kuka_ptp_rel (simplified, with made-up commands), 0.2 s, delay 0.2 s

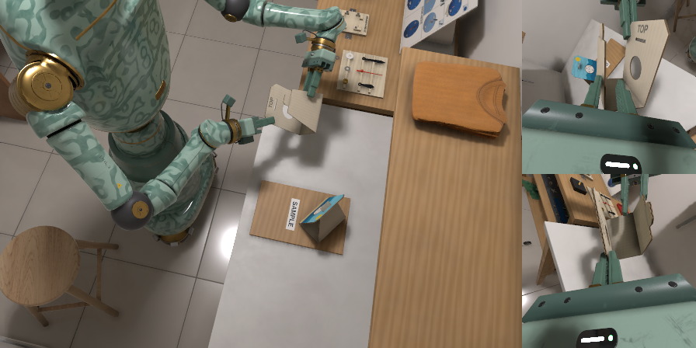R joints 53 30 -91 105 -6 -36 -153, 461 46 934, 61 70 -38, 64 -14 76, 2. L joints 42 15 -6 62 118 -117 -106, 544 151 973, 0 -89 -45, -47 40 -79, 26. Torso joints 396. Base. Camera 626 -577 2029, -11 38 -92, 95 32 2

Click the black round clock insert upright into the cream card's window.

R: PTP_REL {A1 -0.04, A2 -0.03, A3 0.01, A4 -0.06, A5 -0.07, A6 0.03, A7 0.00}
R: GRIP(3.1)
L: PTP_REL {A1 2.56, A2 0.42, A3 -2.70, A4 -2.41, A5 0.83, A6 -2.97, A7 2.83}
L: GRIP(43.8)
